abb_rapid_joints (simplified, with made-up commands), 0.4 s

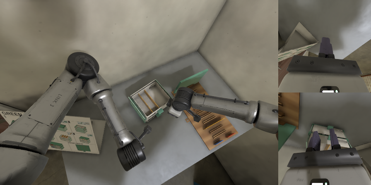R joints 81 27 -115 104 74 -64 4, 452 -99 160, 0 0 -100, -98 21 0, 30. L joints 75 12 -120 138 56 -94 95, 223 70 199, 15 19 -97, -60 -77 -24, 0. Torso joints 590. Base. Head 17 66. Camera 217 18 816, 39 12 -91, 30 -95 0
T_ROB_R: MoveAbsJ [81.4,27.3,-115.1,103.6,74.3,-64.2,3.6], v10, fine, tool0;
T_ROB_R: g_MoveTo 30.1;
T_ROB_L: MoveAbsJ [75.5,12.0,-120.2,138.5,56.3,-94.3,95.4], v10, fine, tool0;
T_ROB_L: g_MoveTo 0.0;
Set_torso [589.7];
Set_base [0.0,0.0,0.0];
Set_head [17.3,65.8];

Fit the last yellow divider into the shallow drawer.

T_ROB_R: MoveAbsJ [83.1,37.8,-120.1,106.9,73.0,-59.6,-19.9], v300, fine, tool0;
T_ROB_L: MoveAbsJ [75.5,12.0,-120.1,138.5,56.5,-94.3,95.4], v10, fine, tool0;
